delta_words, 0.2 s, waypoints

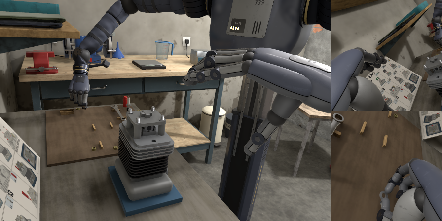R -305 393 967, 0 100 0, 19 0 -98, 3, tips 18 33 107, 18 58 109, 6 45 65, -10 41 58, -21 41 53. L 90 120 320, -51 76 40, 60 65 -47, 96, tips 15 12 123, 21 -106 124, 4 -107 125, -13 -107 121, -28 -103 103. Base. Camera 1286, 3 36 93, 100 -7 0

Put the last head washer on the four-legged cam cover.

R right 29 up 22 near 22 ccw 7 close 3t500504498i501495497m500500499r500500500l500500500 L right 0t500499501i500500500m500501500l500498500 B500500500
